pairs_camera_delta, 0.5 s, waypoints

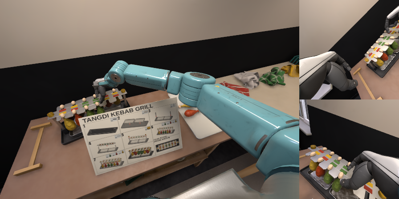R -253 -7 599, -34 80 49, -60 -59 54, 21, tips 15 22 125, 15 73 126, 6 44 74. L -502 53 361, 0 70 72, 34 68 -66, 20, tips 15 -22 124, 15 -71 126, 6 -43 74. Base. Head -20 46. Camera 629, 0 -70 -71

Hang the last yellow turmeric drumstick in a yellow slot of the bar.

R: position x=+193 y=-36 z=+29 rotation rx=+2.8 ry=+12.3 rz=+1.3 grip=-1 thumb thumb_x=+0 thumb_y=+0 thumb_z=+0 index index_x=+0 index_y=-1 index_z=+0 middle middle_x=+0 middle_y=+0 middle_z=+0 | L: position x=+1 y=+0 z=+0 rotation rx=+0.0 ry=-0.1 rz=+0.0 grip=+1 thumb thumb_x=+0 thumb_y=+0 thumb_z=+0 index index_x=+0 index_y=+0 index_z=+0 middle middle_x=+0 middle_y=+0 middle_z=+0 | head pan=+0.1 tilt=+0.0
